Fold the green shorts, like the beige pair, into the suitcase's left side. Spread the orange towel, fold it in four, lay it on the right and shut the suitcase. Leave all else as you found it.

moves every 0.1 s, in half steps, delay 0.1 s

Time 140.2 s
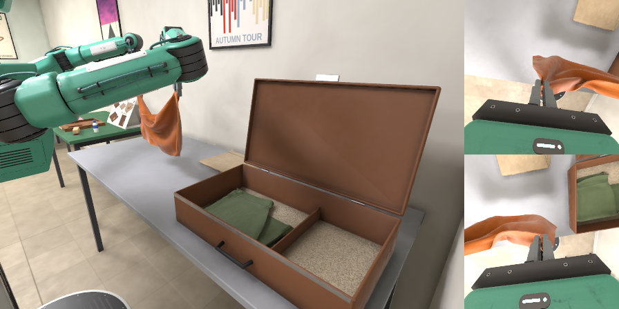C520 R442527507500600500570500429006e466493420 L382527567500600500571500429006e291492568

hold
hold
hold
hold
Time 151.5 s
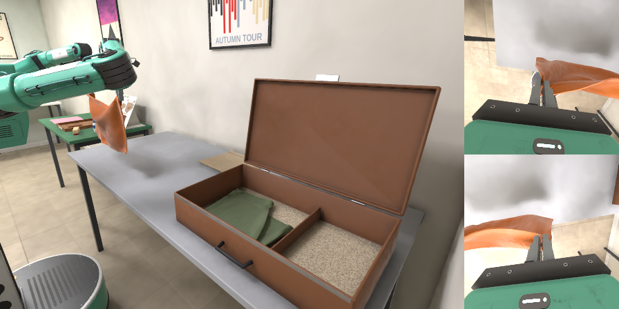C520 R372534531500600500570500429006e407500448 L302534602500600500571500429006e216492635

hold
hold
hold
R488498487498500502500 L486498489499500504500
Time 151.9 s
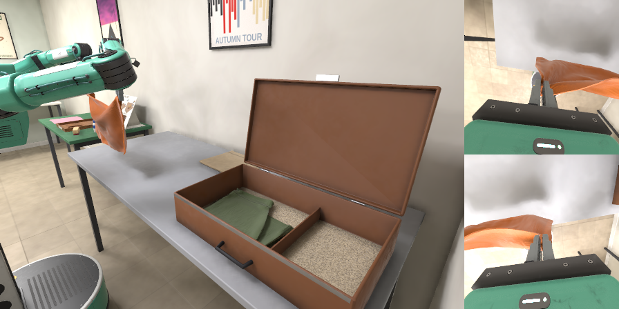C520 R372534531500600500570500429006e407500448 L302534602500600500571500429006e216492635

R477500475495500505500 L472500480497500505500
R463500462492498507500e498494489 L458500468492500507500
R453502453492498509500 L448502458490500508500
R448504448490500510500 L440506455490500510500
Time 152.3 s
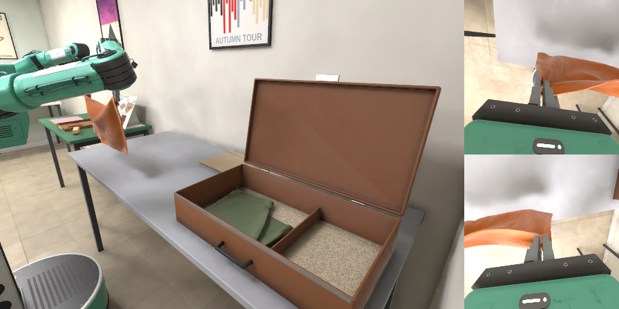C520 R367534526496600496571500429006e407499445 L295534597496600496571500429006e212493634

R448510446487500512500 L439510452489500512500
R449512450487500514500 L444512457487500514500
R453516453487500514500 L447516460487500514500e480508500
R456524456487500512500 L451524463489500512500
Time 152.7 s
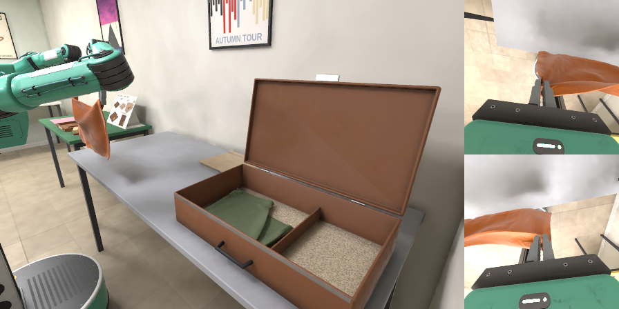C520 R356537515487598488571500429006e407501442 L283537588488598488571500429006e207495634

R458534458490500510500 L452532465489500512500
R459546461490500510500 L454546468489500512500
R463558463489500512500 L456558468490500510500
R470566469489500512500 L463566474490500510500
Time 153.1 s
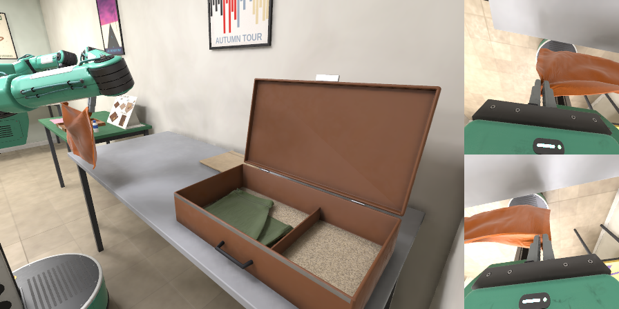C520 R347546506480596480571500429006e408507440 L273545581479596480571501429006e203500635

R477570475490500510500e503534497 L472568480490500510500
R485568485492500507500 L484568488492500507500
R493566492495500505500 L491568494495502505500e505528505
R497566495497500503500 L497566497495500503500e507526504
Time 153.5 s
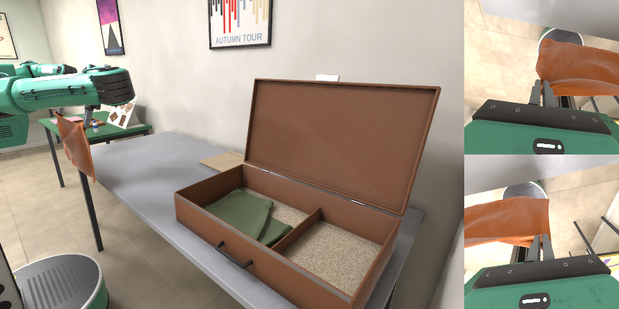C520 R343559502474593474571500429006e408512440 L268559577474593474571500429006e202506636

R498568498497500503500 L498566498497500503500e511528504
R498568498 L498568498497500503500
R500568500498500502500 L500568500
R500562500498500502500 L500562500498500502500
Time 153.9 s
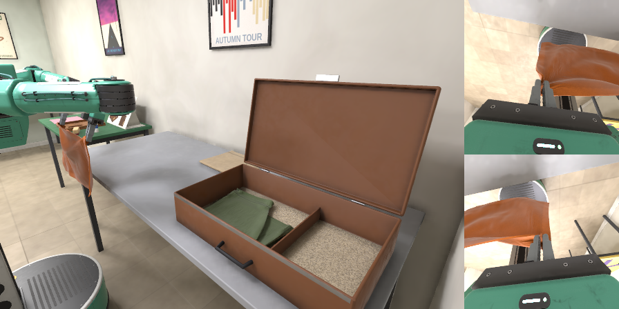C520 R343576502471591471571500429006e408522440 L268576577471591471571500429006e204514637

R500554500 L500554500
R500540500500500502500 L502540502
R500528500 L500528500500500500500
R500514500 L498514500
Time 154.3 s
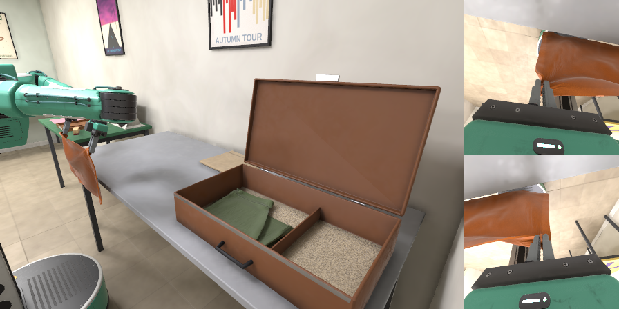C520 R343586502470591470571500429006e408527441 L268586578470591470571500429006e205519637

hold
hold
L500498498
hold
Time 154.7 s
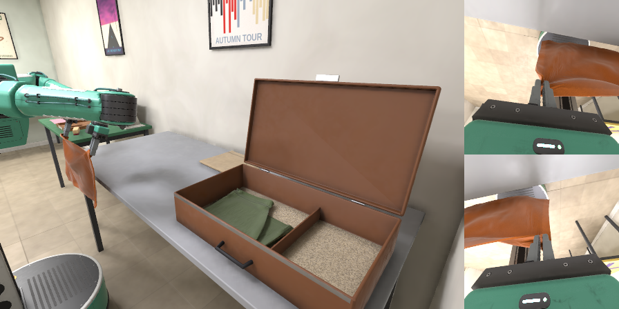C520 R343588503470591470571500429006e408528441 L268588578470591470571500429006e205520637

hold
hold
hold
hold
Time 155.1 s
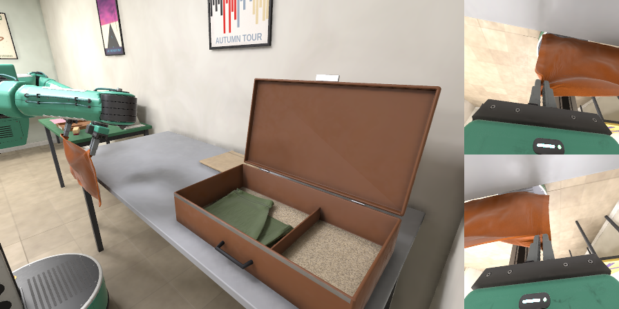C520 R343588503470591470571500429006e408528441 L269588578470591470571500429006e205520637

hold
hold
hold
hold
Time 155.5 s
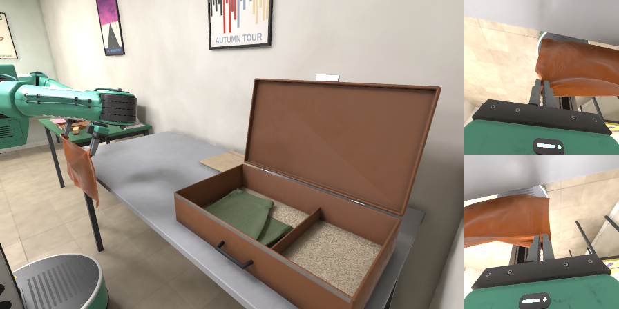C520 R343588503470591470571500429006e408528441 L269588578470591470571500429006e205520637

hold
hold
hold
hold
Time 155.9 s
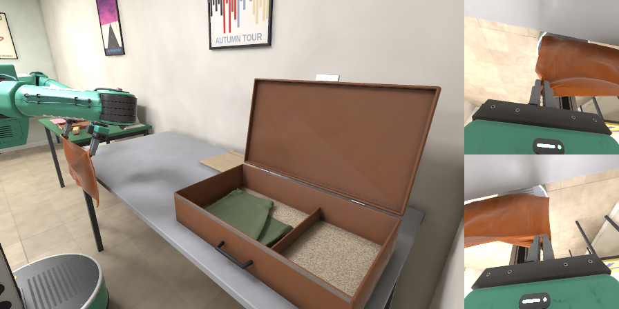C520 R343588503470591470571500429006e408528441 L269588578470591470571500429006e205520637

hold
hold
hold
hold
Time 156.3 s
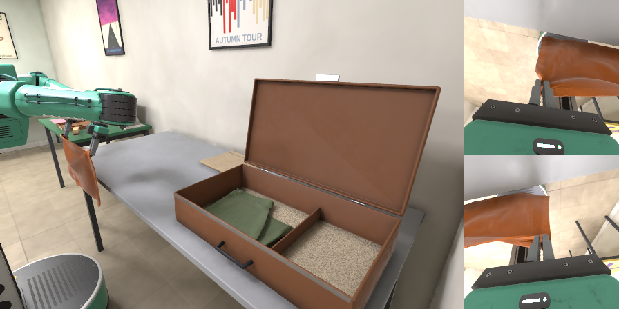C520 R343588503470591470571500429006e408528441 L269588578470591470571500429006e205520637

hold
hold
hold
hold
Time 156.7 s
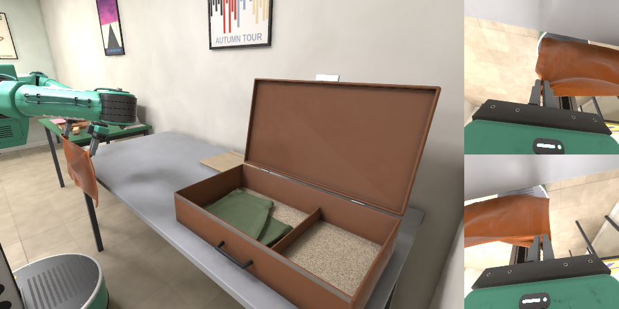C520 R343588503470591470571500429006e408528441 L269588578470591470571500429006e205520637

hold
hold
hold
hold
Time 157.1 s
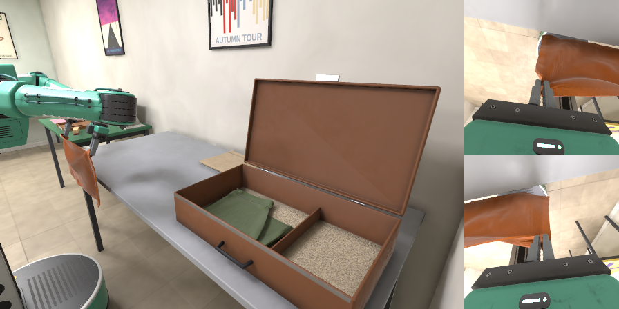C520 R343588503470591470571500429006e408528441 L269588578470591470571500429006e205520637

hold
hold
hold
hold
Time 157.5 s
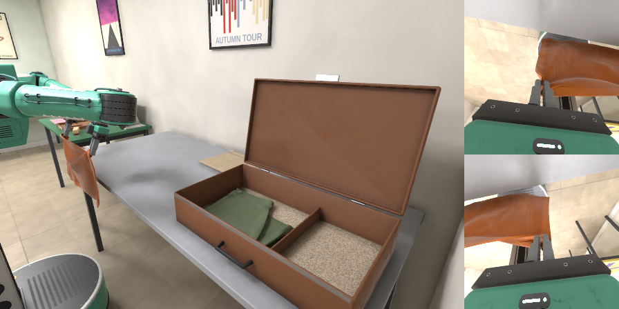C520 R343588503470591470571500429006e408528441 L269588578470591470571500429006e205520637

hold
hold
hold
hold
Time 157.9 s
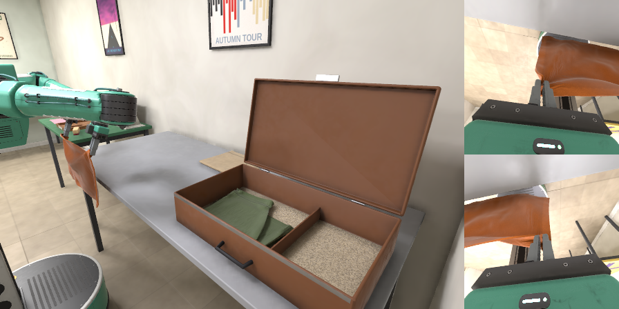C520 R343588503470591470571500429006e408528441 L269588578470591470571500429006e205520637

hold
hold
hold
hold
